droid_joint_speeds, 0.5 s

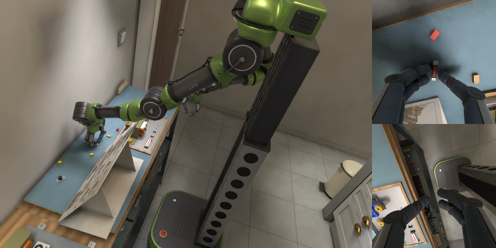R joints -36 -48 133 -32 -59 -124, 222 -181 143, 0 0 -100, -99 16 0, 13, tips 0 -15 145, 12 14 147, -12 14 147. L joints 0 34 34 37 -85 61, 601 156 38, -1 0 -100, -33 -94 0, 14, tips 0 16 145, 12 -15 146, -12 -15 147. Torso joints 832. Base. Camera 132 1035 1021, 6 -78 -62, -95 -24 21

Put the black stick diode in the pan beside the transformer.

[0.00, 0.00, 0.00, 0.00, 0.00, -0.01, 0.90, 0.000, 0.000, 0.000, 0.000, 0.000, 0.000, 0.000, 0.000, 0.000, 0.00, 0.01, -0.02, 0.00, 0.01, -0.01, 1.00, 0.000, -0.013, 0.000, 0.000, 0.013, 0.000, 0.000, 0.013, 0.000, 0.000, 0.000, 0.000, 0.000]
